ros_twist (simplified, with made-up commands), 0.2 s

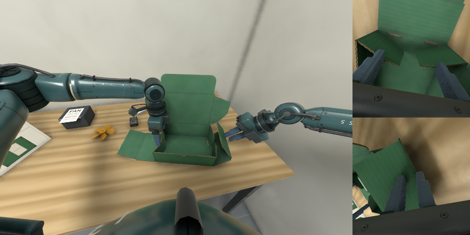R 456 -197 90, 22 54 -81, -26 -77 -59, 18. L 447 96 93, 1 -1 -100, 100 -3 1, 84. Base. Head 4 40. Camera 112 5 472, 76 5 -64, 7 -100 0

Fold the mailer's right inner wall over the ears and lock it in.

right_twist: {linear: {x: 0.000, y: 0.002, z: 0.000}, angular: {x: -0.01, y: -0.01, z: -0.01}}
right_gripper: {position: 0.018}
left_twist: {linear: {x: 0.000, y: 0.000, z: 0.000}, angular: {x: 0.00, y: 0.00, z: 0.00}}
left_gripper: {position: 0.085}
cmd_vel: {linear: {x: 0.000, y: 0.000}, angular: {z: 0.00}}
head: {pan: 0.00, tilt: 0.00}
